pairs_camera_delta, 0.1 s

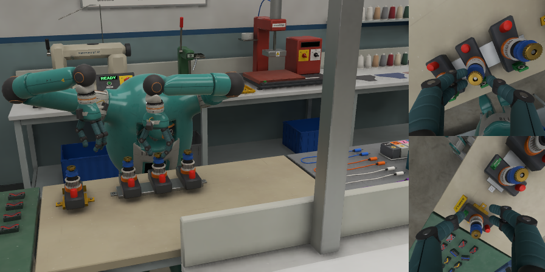R -377 29 1487, 1 94 33, 84 17 -52, 44, tips 0 -31 145, 12 30 146, -12 30 147. L -162 56 1531, 1 95 32, -97 -6 22, 33, tips 0 25 145, 12 -24 147, -12 -24 147. Base. Camera 688, -1 -95 -33

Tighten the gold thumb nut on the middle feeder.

R: position x=+0 y=+0 z=+0 grip=+1 thumb thumb_x=+0 thumb_y=+0 thumb_z=+0 index index_x=+0 index_y=+0 index_z=+0 middle middle_x=+0 middle_y=+0 middle_z=+0 | L: position x=+0 y=+0 z=-1 rotation rx=-0.5 ry=-26.2 rz=-8.7 grip=+1 thumb thumb_x=+0 thumb_y=+0 thumb_z=+0 index index_x=+0 index_y=+0 index_z=+0 middle middle_x=+0 middle_y=+0 middle_z=+0 | base forward=+0 left=+0 turn_left=+0.0
